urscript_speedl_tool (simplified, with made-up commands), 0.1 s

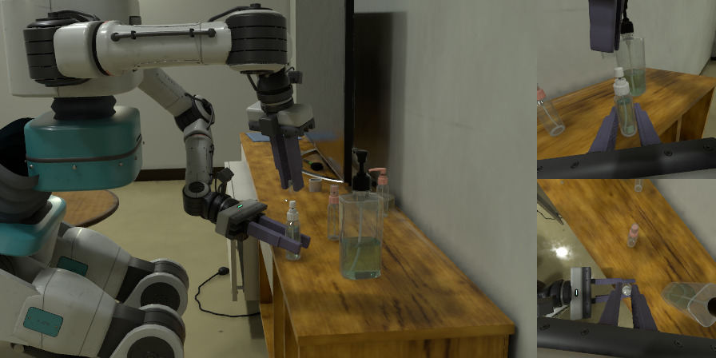R 43 327 1342, 17 96 21, 77 0 -64, 19. L 56 453 1327, 85 26 -47, -48 0 -87, 31. Camera 485, 0 23 97, 100 2 0

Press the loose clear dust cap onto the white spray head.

right: speedl(in_tool([-0.013, 0.007, 0.015, 0.00, 0.00, 0.00]), a=5)
right: rq_move(252)
left: speedl(in_tool([0.000, 0.001, 0.001, 0.00, 0.00, 0.00]), a=5)
left: rq_move(255)
